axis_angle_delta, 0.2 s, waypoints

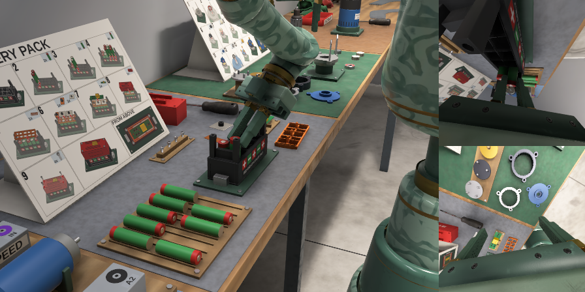R 465 -241 204, 0 0 -100, -71 -71 0, 110. L 355 211 82, 20 69 -70, -96 28 0, 20. Base. Camera -82 947 467, 50 -76 -42, -84 -55 0

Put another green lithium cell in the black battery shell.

right position: 0.0 0.0 0.0
left position: 0.0 0.0 0.1; gripper: 1.2
base: 0.0 0.0 0.0
